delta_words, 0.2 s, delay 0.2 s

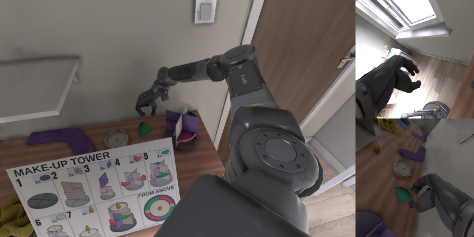R -144 554 575, -2 100 1, -100 -2 -8, 27, tips 15 26 124, 24 68 125, 6 68 125, -10 40 66, -21 39 60. L -625 222 -94, 9 99 -9, 34 5 94, 21, tips 15 -29 125, 24 -65 125, 6 -65 125, -10 -40 66, -21 -39 59. Base. Head -52 45. Camera 675, 0 71 70, 100 -1 0

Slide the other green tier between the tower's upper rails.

R left 60 down 68 away 1 tipnear 1 cw 5 tipright 1 open 1t500500500i500501500m500500500r500500499l500500500 L near 1 tipaway 0 open 1t500500500i500499500m500499501r500500500l500500500 B500500500
